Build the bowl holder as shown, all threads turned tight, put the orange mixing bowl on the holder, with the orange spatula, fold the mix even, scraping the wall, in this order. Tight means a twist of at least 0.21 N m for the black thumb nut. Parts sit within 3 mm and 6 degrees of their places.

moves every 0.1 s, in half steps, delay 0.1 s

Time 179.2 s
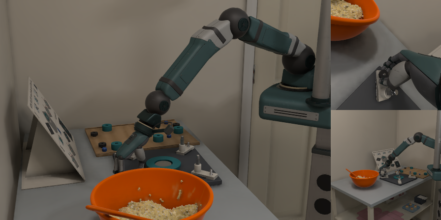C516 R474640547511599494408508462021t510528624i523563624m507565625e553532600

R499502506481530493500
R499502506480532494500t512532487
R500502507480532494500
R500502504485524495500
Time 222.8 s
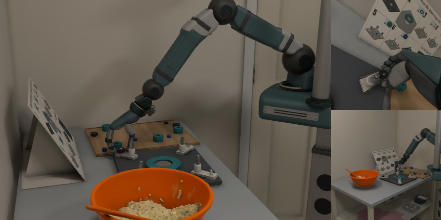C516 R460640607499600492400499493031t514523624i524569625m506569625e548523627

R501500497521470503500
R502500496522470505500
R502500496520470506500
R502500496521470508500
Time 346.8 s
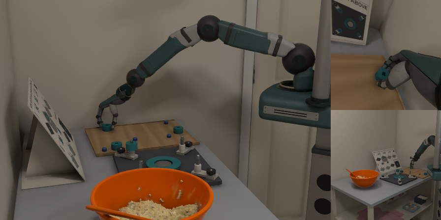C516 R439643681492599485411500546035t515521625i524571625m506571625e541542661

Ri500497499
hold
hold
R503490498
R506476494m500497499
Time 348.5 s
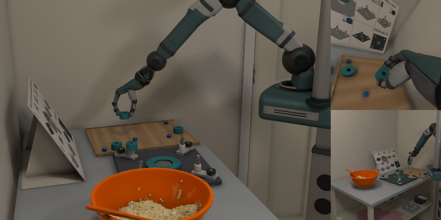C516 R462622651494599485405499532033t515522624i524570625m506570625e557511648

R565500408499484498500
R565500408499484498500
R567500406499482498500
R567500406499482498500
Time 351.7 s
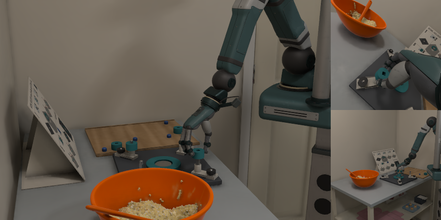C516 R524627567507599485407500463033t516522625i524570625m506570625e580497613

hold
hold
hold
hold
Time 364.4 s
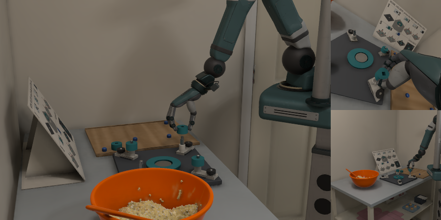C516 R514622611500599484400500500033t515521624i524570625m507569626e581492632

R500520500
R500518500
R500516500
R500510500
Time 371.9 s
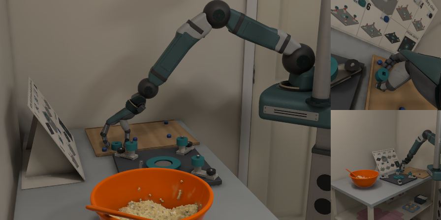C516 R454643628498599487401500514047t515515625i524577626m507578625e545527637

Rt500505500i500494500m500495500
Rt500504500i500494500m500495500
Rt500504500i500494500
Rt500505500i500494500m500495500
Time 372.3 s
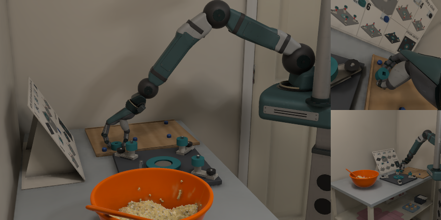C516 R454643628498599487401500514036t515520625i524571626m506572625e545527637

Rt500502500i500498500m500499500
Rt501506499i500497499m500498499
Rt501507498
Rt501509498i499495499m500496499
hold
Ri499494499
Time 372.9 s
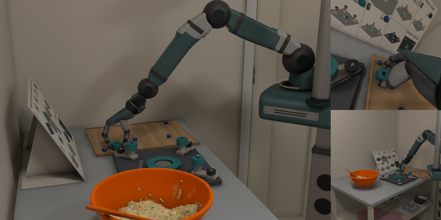C516 R454643628498599487401500514033t515522624i524569626m507571625e545527637

hold
hold
R502488496
R505474492500498500500
R507454484
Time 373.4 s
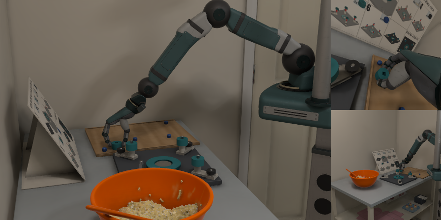C516 R454642628498599487401500514033t515522624i524569626m507570625e545527637

R510438478500496500500
R511430469500494500500
R515432460500492500500
R520446445499490498500
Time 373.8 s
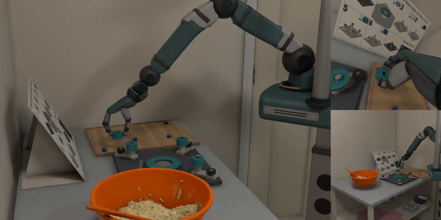C516 R457629622498599487401499510033t515522624i524569626m507570625e550518635

R525460430499488498500
R530476415499484498500
R534486403500482500500
R539494396500480500500
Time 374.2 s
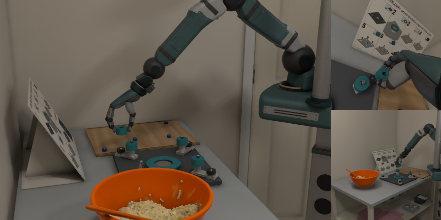C516 R462622608500599487400500501033t515522624i524569626m507570625e556512630

R540498390500480500500
R542502389499480498500
R540500390499480498500
R540500390500480500500
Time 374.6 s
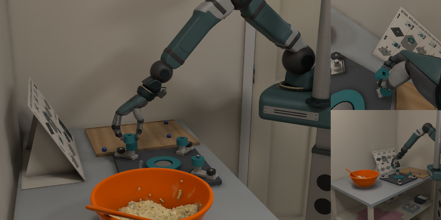C516 R470622586502599487401500486033t515522624i524569626m507570625e559510621

R540498390500480500500
R536500400500482500500
R531500414500484500500
R525500437500488500500
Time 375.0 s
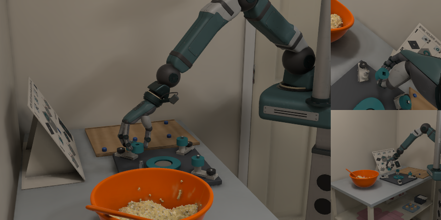C516 R478622565504599488404500472033t515522624i524569626m507570625e562511613

R517498459
R509498480498498501500
hold
hold
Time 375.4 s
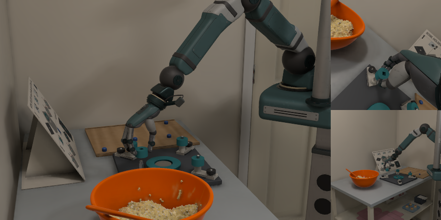C516 R481621558504599487405500468033t515522624i524569626m507570625e563512609

hold
hold
R500500500
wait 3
R499508498
R498516497
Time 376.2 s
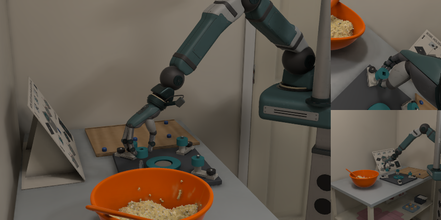C516 R481622558504599487405500468033t515522624i524569626m507570625e563512609

R498522497
R499522498
R501520502
R501516502
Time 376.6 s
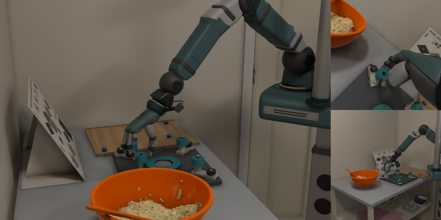C516 R480626557504599487405500468033t515522624i524569626m507570625e561514608

hold
R500504500
hold
hold
hold
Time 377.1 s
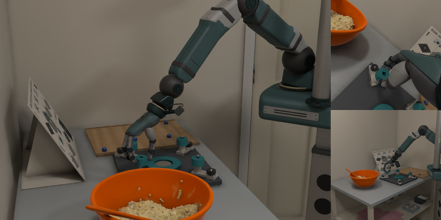C516 R480628557504599487405500468033t515522624i524569626m507570625e560515607

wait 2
R500500500506492501500
R501500497512482504500
R501500497516478507500
R501500497514478508500
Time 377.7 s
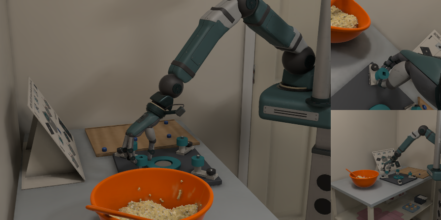C516 R480628557503600493408500461033t515522624i524569626m507570625e560516607

R502502499514478508500
R502502499514478508500
R502502499514478508500
R502502499513478509500
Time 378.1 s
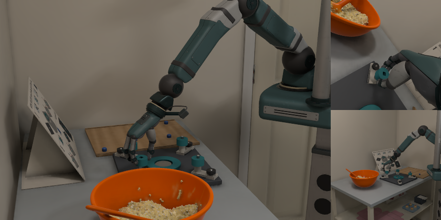C516 R480628557497600503416499446033t516522624i524569626m507570625e560516606

R502506499511482507500
R500508500508488505500
R500512500
R500518500t499507499
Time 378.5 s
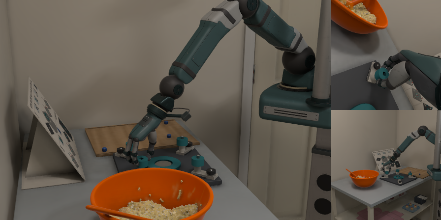C516 R480629557492599509422500437033t516522624i524569626m507570625e560516605

R498520501500500500500
R498518501t499506499i499496499
R498512501t500502500i500499500m500499500
Rt500499500i500501500m500501500
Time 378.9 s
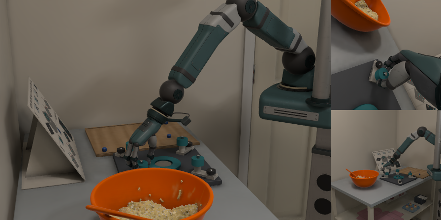C516 R480633557492599509422500437033t516521624i524568626m507570625e559518605

Rt500497500i500504500m500504500
Rt500495500i500506500m500506500
Rt500491500i500512500m500509500
Rt500494500i500509500
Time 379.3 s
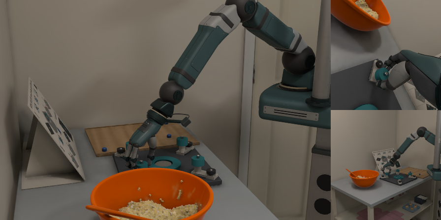C516 R480633557492599509422500437042t516517625i524573626m507574625e559519605

Rt500498500i500505500
hold
hold
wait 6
R501482502
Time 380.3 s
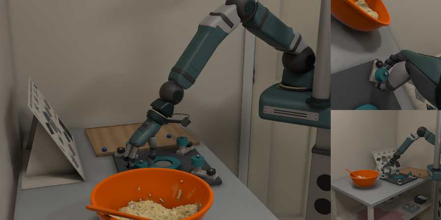C516 R480633557492599509422500437051t516514625i524580626m507580625e559519605

R499464506t499502500i500499500
R487460525499506498500i500498500m500499500
R472470550498514497500i500499500
R457482574496520498500t500505500i500498500m500498500
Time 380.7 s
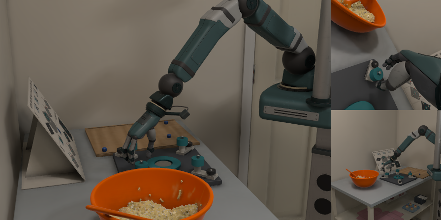C516 R479627560493599509421500439049t515515625i524579626m507579625e560516607

R452494589496524498500i500495500m500495500
R449500596496526498500t500503500i500497500m500498500
R447500597496526498500t500505499i500496499m500497499
R446500598496526498500t500501500m500499500
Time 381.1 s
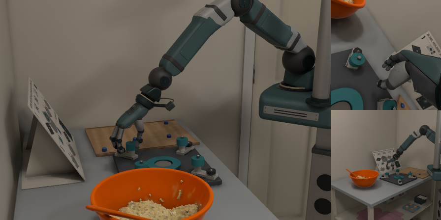C516 R469626578497600507411500454042t515519625i524575626m507576625e557515614

R446500598496526498500t500504499i500497499m500497499
R446500598496526498500t500503500i500496500m500496500
R448500598496524498500t500504500m500496500
R448500598496524498500i500497501m500496501
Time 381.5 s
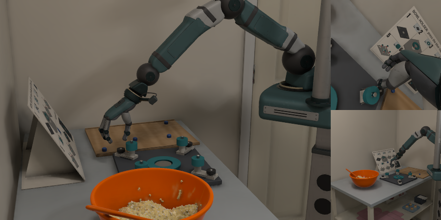C516 R458626597500600504404501471034t515523624i524571625m507572625e552518622

R448500598496524498500t500503500i500496500m500496500
R453508591497522499500t500503500i500496500m500495500
R459518578497518499500t500501500i500499500m500499500
R471534556498512501500t500505499i499498499m500498499
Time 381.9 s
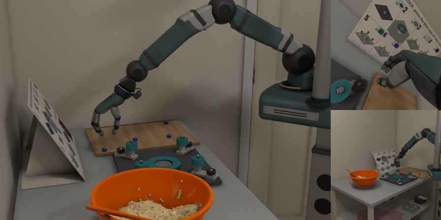C516 R448627616502600501401502487026t515526624i524567625m507567625e548523630

R482546535498508501500t500501500i500499500m500499500
R489542521t500504499i500498499m500497499
R494528513t500503499i500498500
R499514506t500499500i500501500m500501500
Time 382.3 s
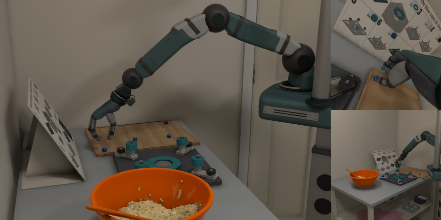C516 R444635622502600500400502492022t516529624i524566625m507566624e543530634

Rt500502500i500500501m500499500
Rt500503500i500499500
R501500502500500500500
Rt500499501i500499500m500501501
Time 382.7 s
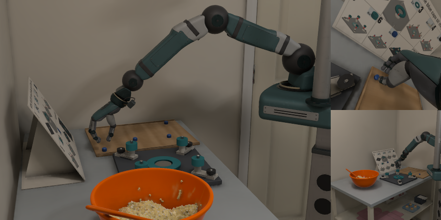C516 R444636623502600500400502492017t516533623i524564625m507564624e543531634

Rt499496501i500501500
hold
hold
R500510500
R500520500t500499500
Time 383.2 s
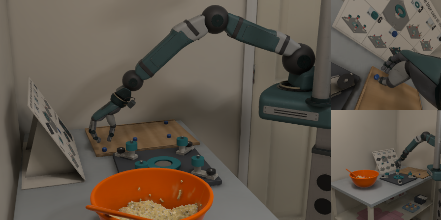C516 R444636623502600500400502492022t515529624i524565625m507566625e543531634

R498532501
R498534501
R501530502
R501520502
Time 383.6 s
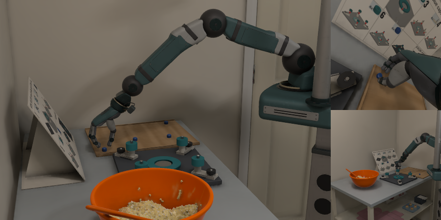C516 R444642623502600500400502492023t515528624i524566625m507566625e541535634

hold
R500502500
hold
hold
hold
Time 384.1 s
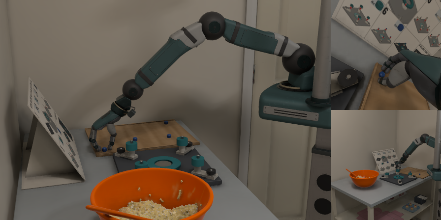C516 R444645623502600500400502492023t515528624i524566625m507566625e540537634

R500500500t500504500i500497500m500495500
hold
Rt500504500i500497500m500495500
Rt500504500i500497500m500495500
Rt500504500i500497500m500495500
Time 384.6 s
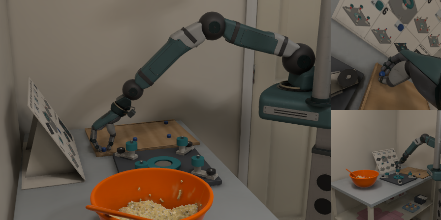C516 R444645623502600500400502492015t515532624i524563625m507561625e540537634

Rt500499500i500497500m500495500
Rt500501499i500501500m500499499
Rt500505499i499500500m500498499
hold
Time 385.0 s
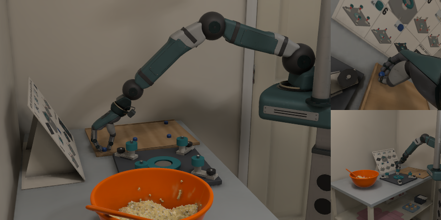C516 R444645623502600500400502492013t515531624i524561625m507558626e540537634

Ri500499500
Rt500504499
hold
hold
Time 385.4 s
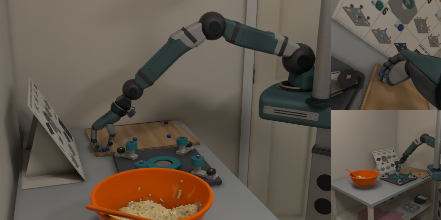C516 R444645623502600500400502492012t515533624i524562625m507559626e540537634

R502490496
R505476492
R509452487500498500500
R512436481500496500500
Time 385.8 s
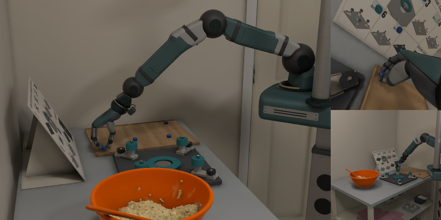C516 R444641622502600500400502492012t515533624i524562625m507559626e541535634

R515430472500494500500
R522436463500494500500
R529450449500492500500
R537464434499488498500
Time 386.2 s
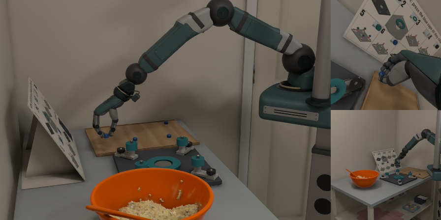C516 R448628615501600500401501488012t515533624i524562625m507559626e546525632

R545480418501484497500
R550490407500482500500
R554496402500482500500
R556498401499482498500
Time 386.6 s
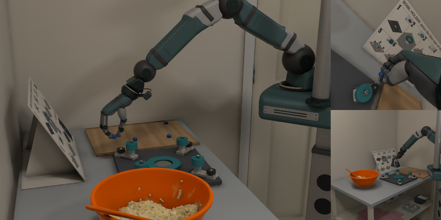C516 R459624596501600501403501475012t515533624i524562625m507559626e553517623

R557502398499482498500
R556500397500480500500
R557500396500480500500
R557500398500480500500
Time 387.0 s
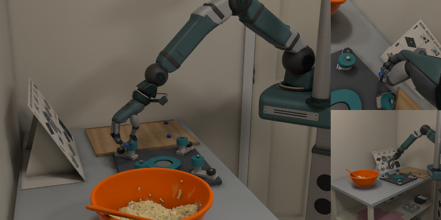C516 R469624578501600501407501464012t515533624i524562625m507559626e557515617

R551500409499482498500
R544498420499486498500
R532498442499490498500
R522500463500494500500
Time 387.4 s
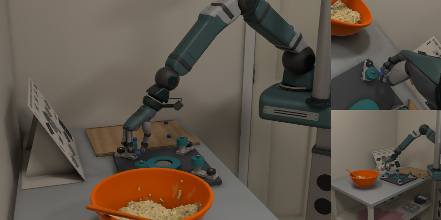C516 R479624560502600501412502453012t515533624i524562625m507559626e561514609

R510500482500496500500
R505500492
hold
hold
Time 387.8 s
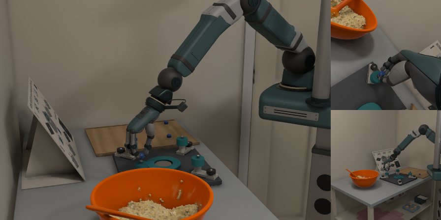C516 R481624557502600501413502451012t515533624i524562625m507559626e562514607

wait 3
R499506503
R498512504
R499514503
R501514502
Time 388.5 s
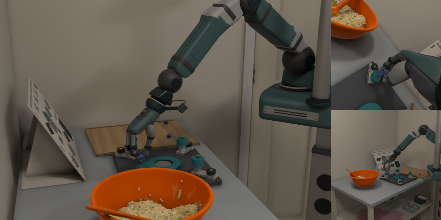C516 R481625557502600501413502451012t515533624i524562625m507559626e561514607

R501514502
R500514500
hold
R500502500
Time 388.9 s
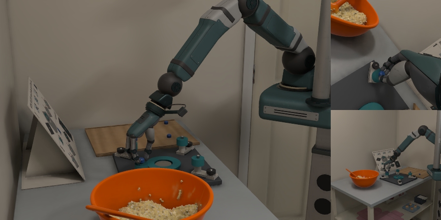C516 R481628557502600501413502451012t515533624i524562625m507559626e560516606

hold
hold
hold
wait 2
Rt500501500m500499500
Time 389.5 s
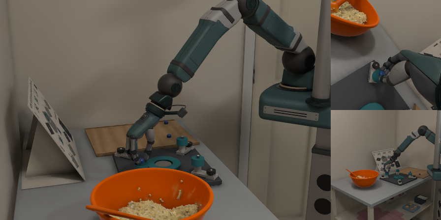C516 R481628557502600501413502451012t515533624i524562625m507559626e560516606

Rt500499500i500499500m500500501
Rt500498500i500502500m500502500
Rt500496500i500505500m500504500
Rt500493500i500508500m500510499
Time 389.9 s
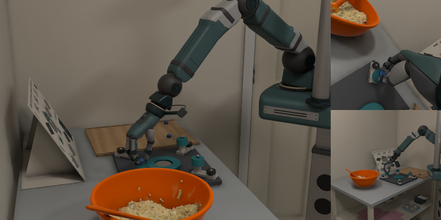C516 R481628557502600501413502451014t515532624i524562625m507560626e560516606

Rt500495500i500504500m500508499
hold
Rm500501500
R500492500
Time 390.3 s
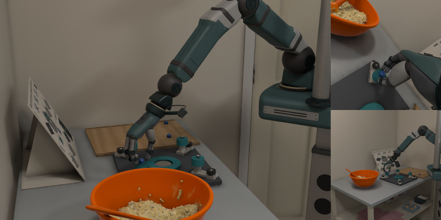C516 R481628557502600501413502451026t515527624i524568625m507568625e560516606

R500482500
R493476497
R485480491501500497500
R477490486502500496500
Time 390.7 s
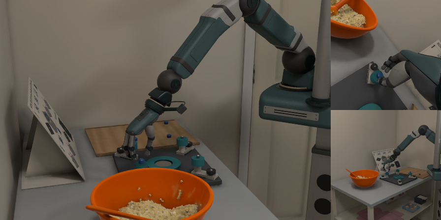C516 R480625557502600501413502451026t515526624i524568625m507568626e561515607

R476500484502500496500
R484508489501500497500
R492516495
R497518499500500500500
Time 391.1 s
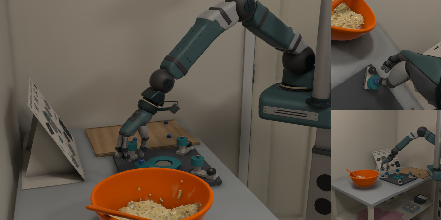C516 R476625554505600503413505451026t515526624i524568625m507568626e559518605

R500520500
R501522502
hold
R501520502t500502500
hold
